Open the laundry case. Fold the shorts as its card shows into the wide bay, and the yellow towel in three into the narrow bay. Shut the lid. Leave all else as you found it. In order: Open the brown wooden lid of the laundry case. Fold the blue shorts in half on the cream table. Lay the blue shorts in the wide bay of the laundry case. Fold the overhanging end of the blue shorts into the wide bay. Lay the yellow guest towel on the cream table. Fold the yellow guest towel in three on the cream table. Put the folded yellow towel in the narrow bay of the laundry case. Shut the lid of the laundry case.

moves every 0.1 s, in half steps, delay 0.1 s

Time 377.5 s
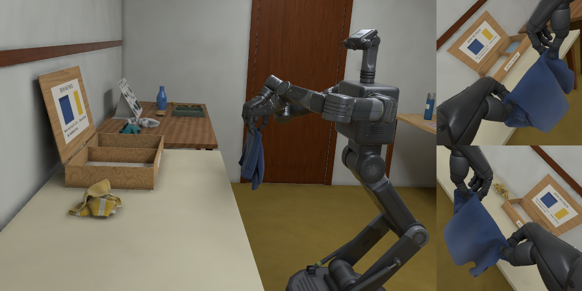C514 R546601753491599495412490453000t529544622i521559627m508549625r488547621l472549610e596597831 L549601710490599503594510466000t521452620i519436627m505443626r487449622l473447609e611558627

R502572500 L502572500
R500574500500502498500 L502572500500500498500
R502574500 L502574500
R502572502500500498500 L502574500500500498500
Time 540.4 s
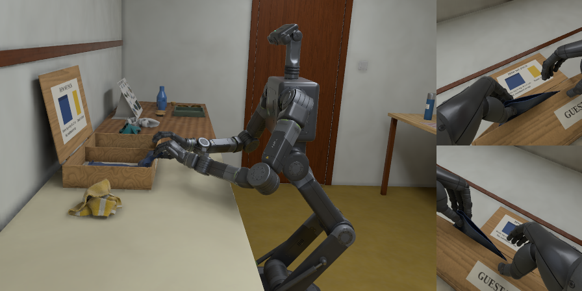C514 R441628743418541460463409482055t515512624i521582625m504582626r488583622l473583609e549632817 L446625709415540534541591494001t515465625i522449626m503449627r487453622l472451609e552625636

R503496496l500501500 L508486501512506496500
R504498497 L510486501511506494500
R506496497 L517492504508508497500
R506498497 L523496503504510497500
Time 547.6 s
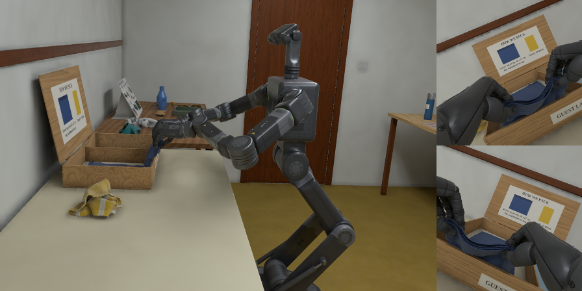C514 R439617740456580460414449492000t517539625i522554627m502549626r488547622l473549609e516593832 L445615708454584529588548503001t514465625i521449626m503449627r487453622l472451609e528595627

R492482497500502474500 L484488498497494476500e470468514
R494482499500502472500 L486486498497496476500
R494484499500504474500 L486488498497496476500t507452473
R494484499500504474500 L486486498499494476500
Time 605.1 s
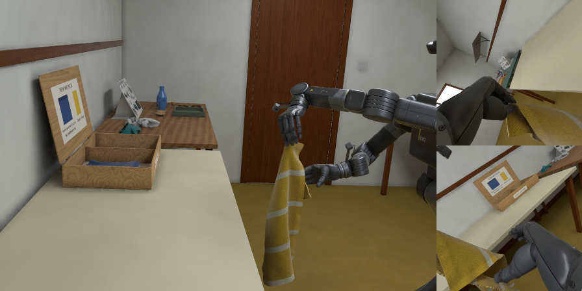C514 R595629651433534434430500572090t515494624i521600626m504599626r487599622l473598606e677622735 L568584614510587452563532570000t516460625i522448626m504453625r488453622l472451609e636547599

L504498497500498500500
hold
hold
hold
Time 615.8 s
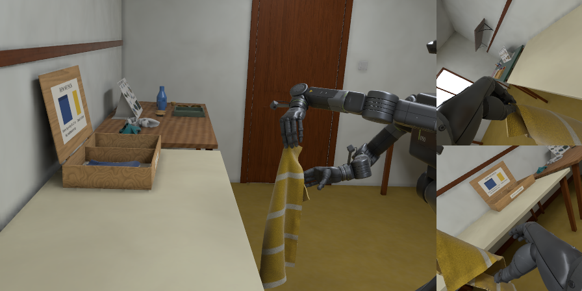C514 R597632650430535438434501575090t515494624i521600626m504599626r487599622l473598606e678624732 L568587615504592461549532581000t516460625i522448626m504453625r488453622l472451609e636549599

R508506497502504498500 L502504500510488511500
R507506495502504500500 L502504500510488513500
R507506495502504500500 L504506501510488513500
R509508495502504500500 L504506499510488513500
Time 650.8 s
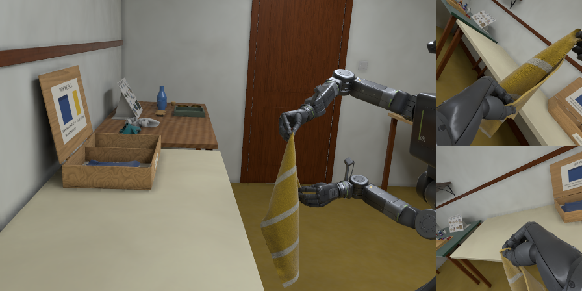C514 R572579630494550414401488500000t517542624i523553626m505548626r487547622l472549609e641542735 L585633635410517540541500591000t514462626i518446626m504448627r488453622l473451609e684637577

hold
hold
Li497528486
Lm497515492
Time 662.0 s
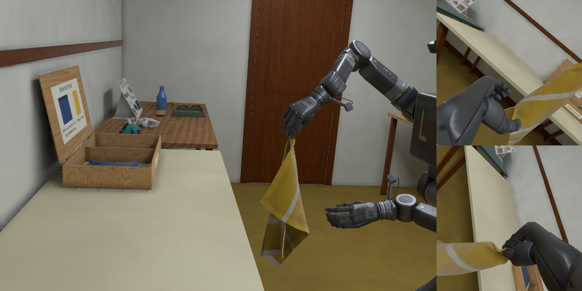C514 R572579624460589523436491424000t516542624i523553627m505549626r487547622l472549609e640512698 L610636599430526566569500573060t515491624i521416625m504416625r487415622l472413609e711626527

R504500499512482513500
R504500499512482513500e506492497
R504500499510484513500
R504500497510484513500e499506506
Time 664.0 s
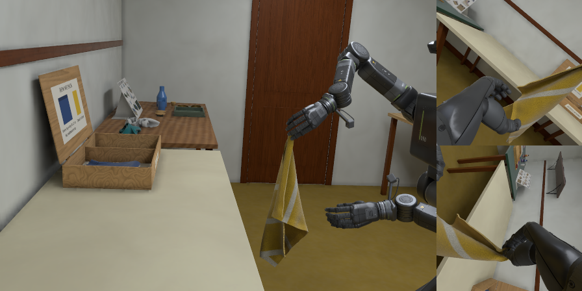C514 R573579622427565521473500404000t517543624i523553627m505549626r487547622l472549609e640514702 L610636599430526566569500573060t515491624i521416625m504416625r487415622l472413609e711626527

hold
hold
hold
hold
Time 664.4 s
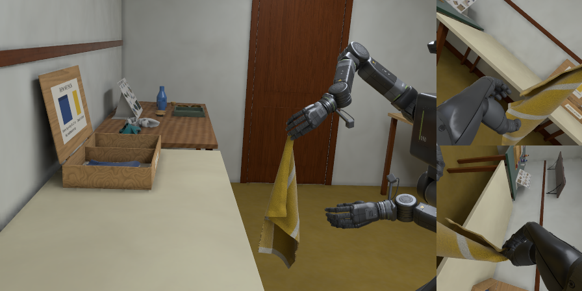C514 R573579622427565521473500404000t517543624i523553627m505549626r487547622l472549609e640514702 L610636599430526566569500573060t515491624i521416625m504416625r487415622l472413609e711626527

hold
hold
hold
hold
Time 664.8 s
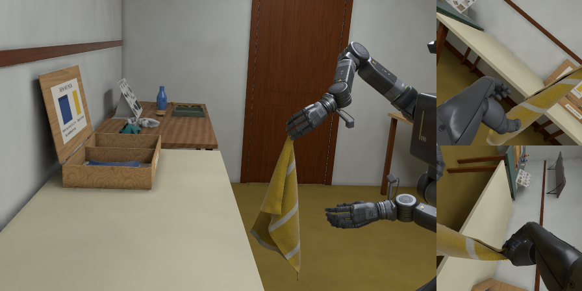C514 R573579622427565521473500404000t517543624i523553627m505549626r487547622l472549609e640514702 L610636599430526566569500573060t515491624i521416625m504416625r487415622l472413609e711626527

hold
hold
hold
R498498502
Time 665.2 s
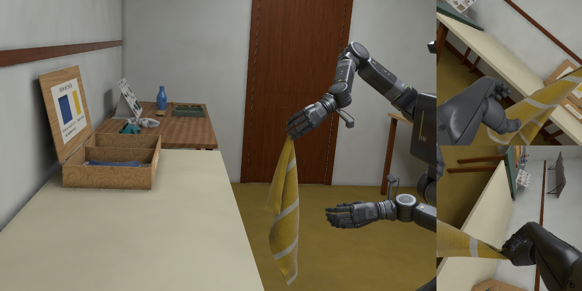C514 R573579622427565521473500404000t517543624i523553627m505549626r487547622l472549609e640514702 L610636599430526566569500573060t515491624i521416625m504416625r487415622l472413609e711626527

hold
hold
hold
hold
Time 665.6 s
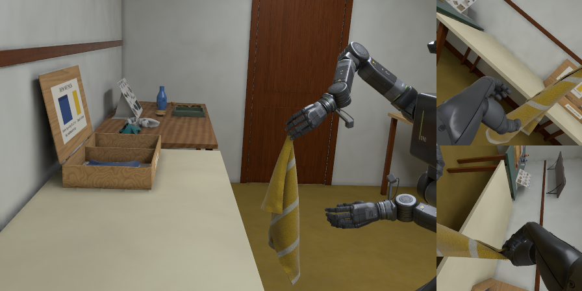C514 R572579622427565521473500404000t517543624i523553627m505549626r487547622l472549609e640514702 L610636599430526566569500573060t515491624i521416625m504416625r487415622l472413609e711626527

hold
hold
hold
hold
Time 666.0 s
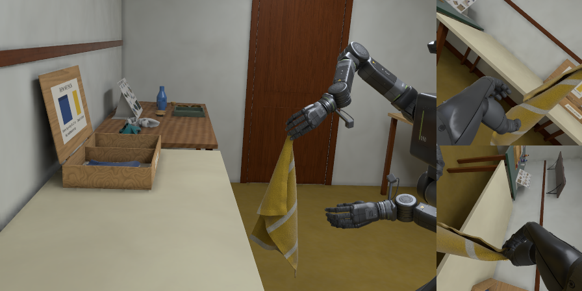C514 R572579622427565521473500404000t517543624i523553627m505549626r487547622l472549609e640514702 L610636599430526566569500573060t515491624i521416625m504416625r487415622l472413609e711626527

hold
hold
hold
hold
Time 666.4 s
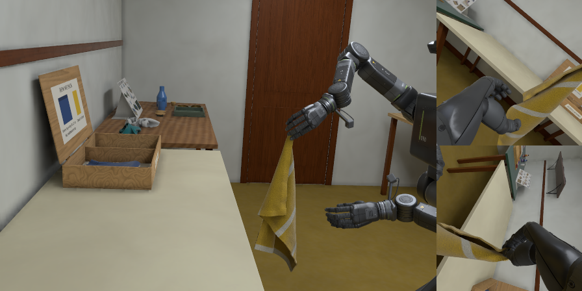C514 R572579622427565521473500404000t517543624i523553627m505549626r487547622l472549609e640514702 L610636599430526566569500573060t515491624i521416625m504416625r487415622l472413609e711626527

hold
hold
hold
hold
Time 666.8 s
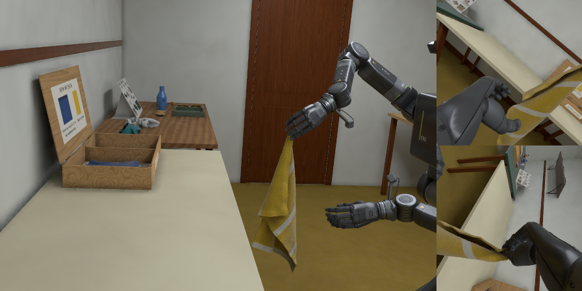C514 R572579622427565521473500404000t517543624i523553627m505549626r487547622l472549609e640514702 L610636599430526566569500573060t515491624i521416625m504416625r487415622l472413609e711626527

hold
hold
hold
hold
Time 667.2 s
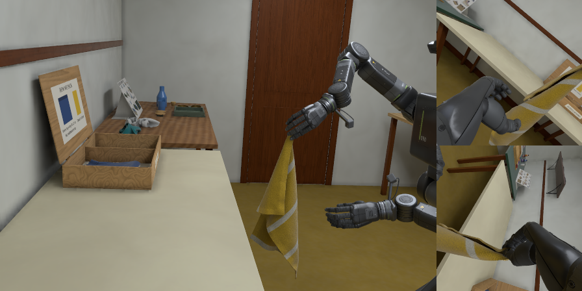C514 R572579622427565521473500404000t517543624i523553627m505549626r487547622l472549609e640514702 L610636599430526566569500573060t515491624i521416625m504416625r487415622l472413609e711626527

hold
hold
hold
hold
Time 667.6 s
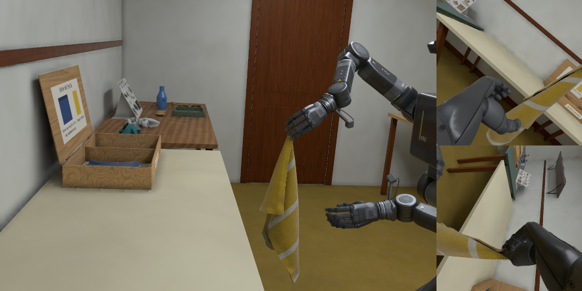C514 R572579622427565521473500404000t517543624i523553627m505549626r487547622l472549609e640514702 L610636599430526566569500573060t515491624i521416625m504416625r487415622l472413609e711626527

hold
hold
hold
hold
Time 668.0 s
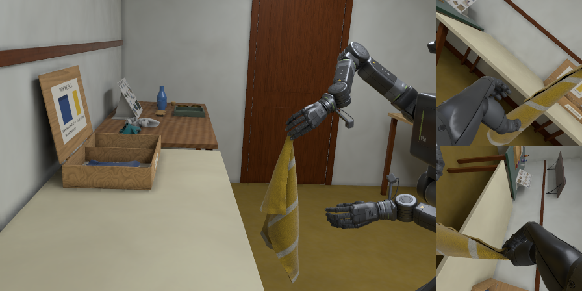C514 R572579622427565521473500404000t517543624i523553627m505549626r487547622l472549609e640514702 L610636599430526566569500573060t515491624i521416625m504416625r487415622l472413609e711626527

hold
hold
hold
hold
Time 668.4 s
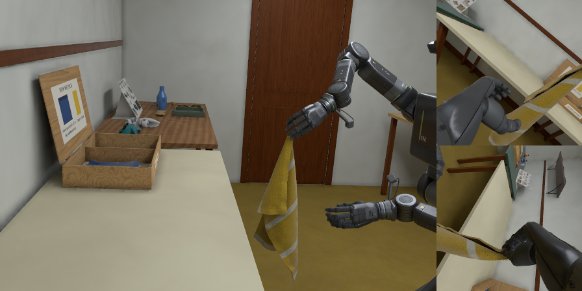C514 R572579622427565521473500404000t517543624i523553627m505549626r487547622l472549609e640514702 L610636599430526566569500573060t515491624i521416625m504416625r487415622l472413609e711626527

hold
hold
hold
hold
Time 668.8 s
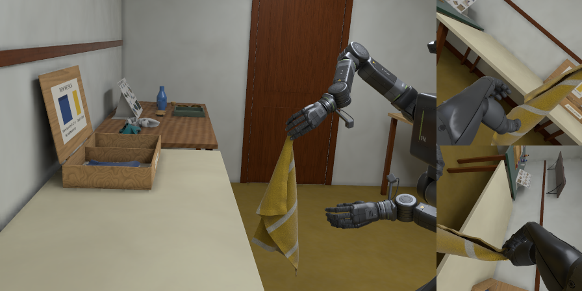C514 R572579622427565521473500404000t517543624i523553627m505549626r487547622l472549609e640514702 L610636599430526566569500573060t515491624i521416625m504416625r487415622l472413609e711626527

hold
hold
hold
hold
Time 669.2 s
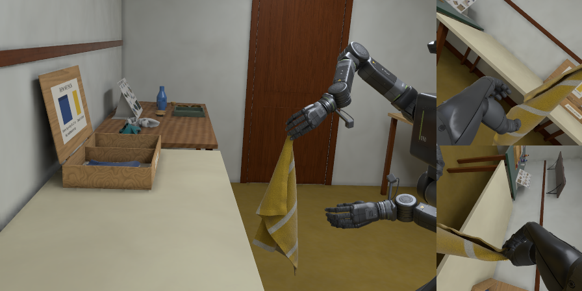C514 R572579622427565521473500404000t517543624i523553627m505549626r487547622l472549609e640514702 L610636599430526566569500573060t515491624i521416625m504416625r487415622l472413609e711626527

hold
hold
hold
hold
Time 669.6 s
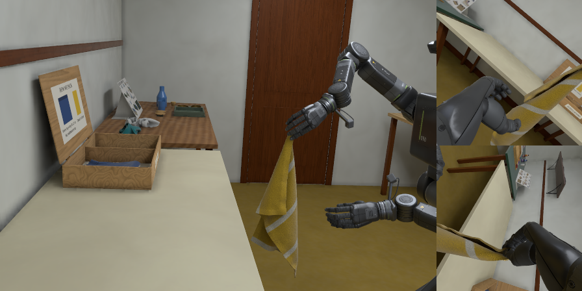C514 R572579622427565521473500404000t517543624i523553627m505549626r487547622l472549609e640514702 L610636599430526566569500573060t515491624i521416625m504416625r487415622l472413609e711626527

hold
hold
hold
hold
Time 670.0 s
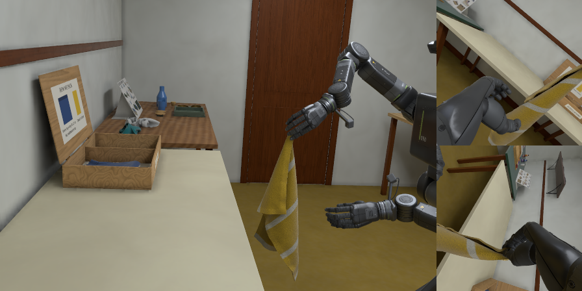C514 R572579622427565521473500404000t517543624i523553627m505549626r487547622l472549609e640514702 L610636599430526566569500573060t515491624i521416625m504416625r487415622l472413609e711626527

hold
hold
hold
hold
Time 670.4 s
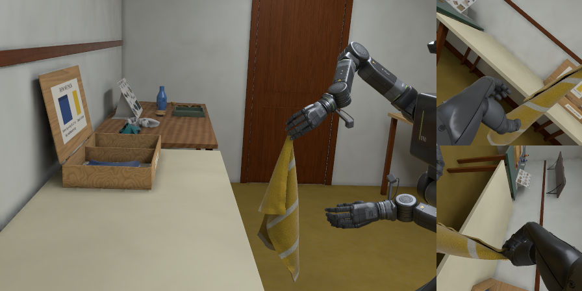C514 R572579622427565521473500404000t517543624i523553627m505549626r487547622l472549609e640514702 L610636599430526566569500573060t515491624i521416625m504416625r487415622l472413609e711626527

hold
hold
hold
hold
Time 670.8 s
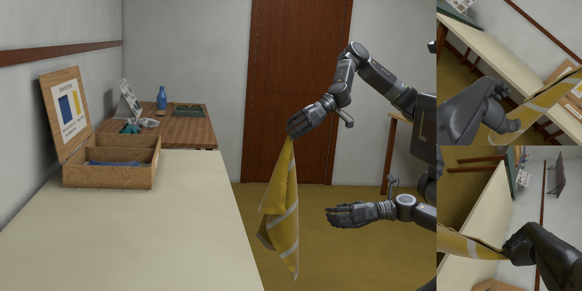C514 R572579622427565521473500404000t517543624i523553627m505549626r487547622l472549609e640514702 L610636599430526566569500573060t515491624i521416625m504416625r487415622l472413609e711626527

hold
hold
hold
hold
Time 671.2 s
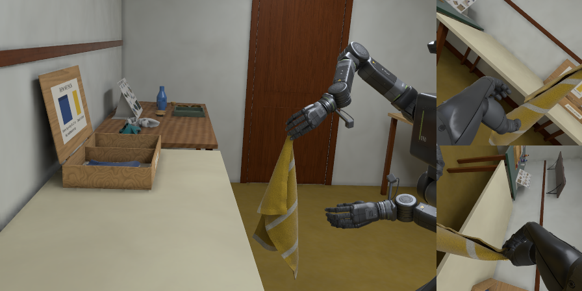C514 R572579622427565521473500404000t517543624i523553627m505549626r487547622l472549609e640514702 L610636599430526566569500573060t515491624i521416625m504416625r487415622l472413609e711626527

hold
hold
hold
hold
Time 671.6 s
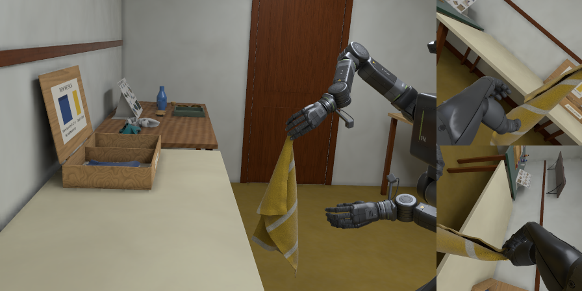C514 R572579622427565521473500404000t517543624i523553627m505549626r487547622l472549609e640514702 L610636599430526566569500573060t515491624i521416625m504416625r487415622l472413609e711626527

hold
hold
hold
hold
hold
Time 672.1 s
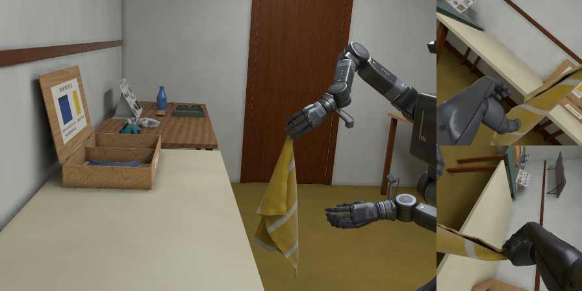C514 R572579622427565521473500404000t517543624i523553627m505549626r487547622l472549609e640514702 L610636599430526566569500573060t515491624i521416625m504416625r487415622l472413609e711626527

hold
hold
hold
hold
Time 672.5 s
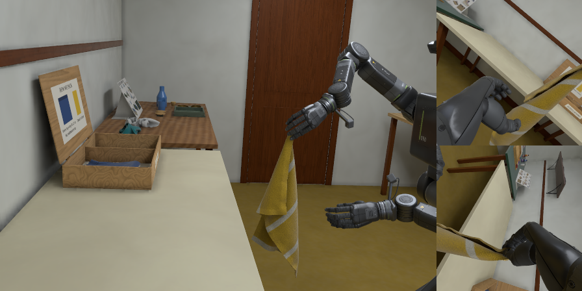C514 R572579622427565521473500404000t517543624i523553627m505549626r487547622l472549609e640514702 L610636599430526566569500573060t515491624i521416625m504416625r487415622l472413609e711626527

hold
hold
hold
hold
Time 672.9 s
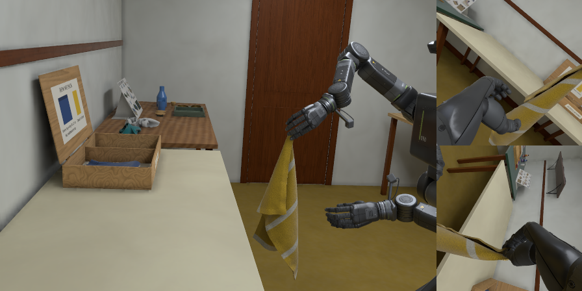C514 R572579622427565521473500404000t517543624i523553627m505549626r487547622l472549609e640514702 L610636599430526566569500573060t515491624i521416625m504416625r487415622l472413609e711626527

hold
hold
hold
hold
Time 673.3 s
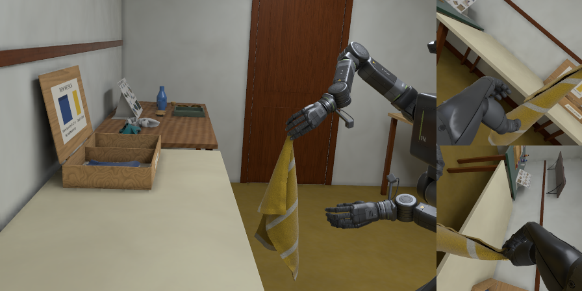C514 R572579622427565521473500404000t517543624i523553627m505549626r487547622l472549609e640514702 L610636599430526566569500573060t515491624i521416625m504416625r487415622l472413609e711626527

R500498502506500497500
R500498500513500494500e507486477
R500496498517502492500
R502498500517502490500e503490475
